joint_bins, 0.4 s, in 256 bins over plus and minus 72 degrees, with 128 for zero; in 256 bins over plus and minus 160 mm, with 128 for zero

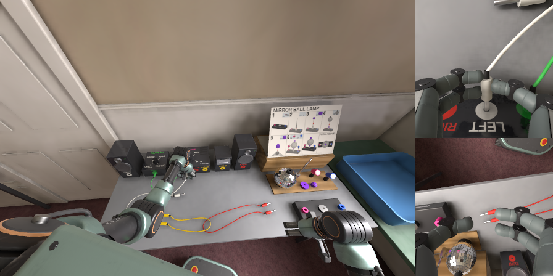R joints -15 24 132 25 -103 -88, 355 -281 176, 17 4 -98, -25 97 0, 26, tips 0 -22 129, 12 21 130, -12 21 130. L joints 21 3 67 3 -88 -75, 527 262 33, 0 -1 -100, -28 96 0, 8, tips 0 16 129, 12 -8 130, -12 -9 130. Torso joints 810. Base. Camera 132 21 815, 69 19 -70, 26 -96 0

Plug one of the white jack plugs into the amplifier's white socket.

128 128 128 128 128 128 53 128 128 128 128 128 128 128 128 128 132 129 122 128 130 127 0 128 128 128 128 128 128 128 128 128 128 128 128 128
